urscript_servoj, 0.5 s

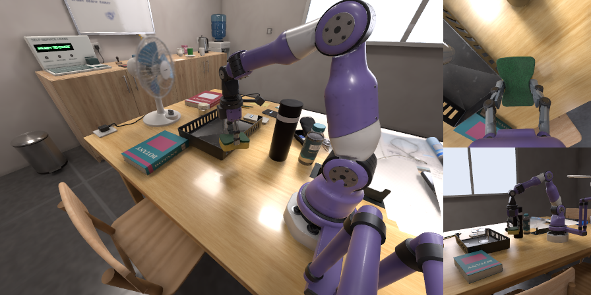R joints 7 17 100 12 65 108, 307 -66 122, -6 -8 -99, -81 59 0, 46. Camera 53 331 422, 49 -64 -59, -79 -61 0
servoj([0.1165, 0.2969, 1.7496, 0.2170, 1.1386, 1.8853])
rq_move(112)

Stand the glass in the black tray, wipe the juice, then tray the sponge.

servoj([0.1630, 0.5985, 1.2956, 0.3421, 1.2484, 1.4279])
rq_move(116)
